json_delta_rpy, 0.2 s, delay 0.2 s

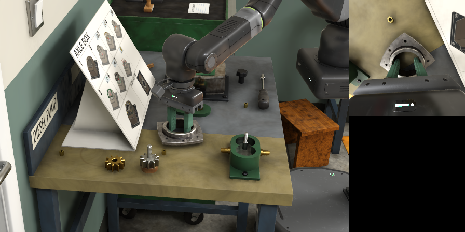R 648 436 869, -1 0 -100, 75 -66 0, 40. Base. Camera 775 1700 1608, -8 -87 -48, -100 8 2

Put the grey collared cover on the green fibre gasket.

{"arm": {"position": {"x": -0.6, "y": -0.3, "z": 3.7}, "grip": 0.62}}
